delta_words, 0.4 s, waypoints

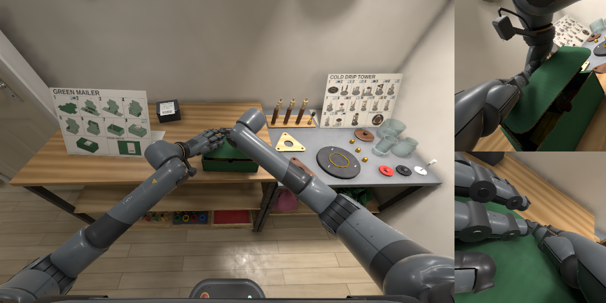R 35 554 492, -10 97 -20, -6 19 98, 29, tips 57 104 74, 34 145 94, 6 153 101, -22 146 95. L -71 514 430, 25 94 24, -49 34 -81, 27, tips 58 -103 74, 33 -140 100, 6 -153 101, -22 -144 97. Base. Head 0 49. Camera 1434, 0 75 66, 100 0 0

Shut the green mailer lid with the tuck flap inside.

R right 1 down 6 near 2 tipnear 2 close 3t499500500i499495506m500499501r500497504 L left 1 up 2 near 1 close 1t500499500i500497496m500500500r500500499 B500500500
